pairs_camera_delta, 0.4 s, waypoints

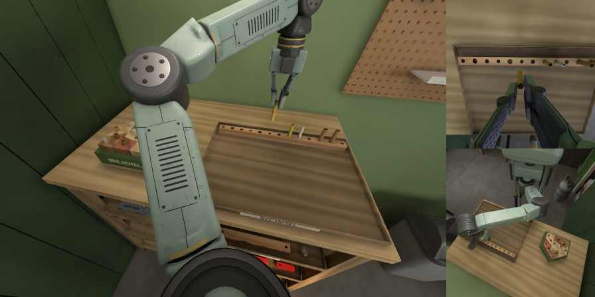R 171 -152 530, 1 71 70, 98 14 -16, 11. Base. Head 2 45. Camera 450, 0 -71 -70

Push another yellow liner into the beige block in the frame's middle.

position x=-164 y=+8 z=-35 rotation rx=-0.2 ry=-0.1 rz=+0.1 grip=-3 | base forward=+0 left=+0 turn_left=+0.0
